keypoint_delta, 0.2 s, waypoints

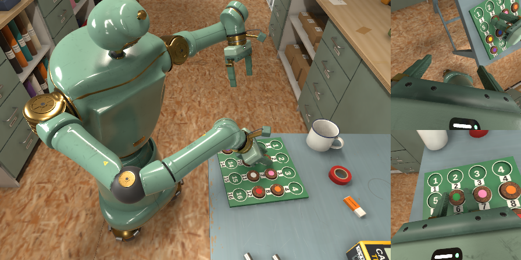R 230 683 524, 70 70 15, 20 1 -98, 37. L 167 557 786, 20 92 -33, -60 -15 -79, 110. Camera 709, 0 73 69, 100 0 0

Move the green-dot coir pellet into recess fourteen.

R501500499500500497499500505 L500500500
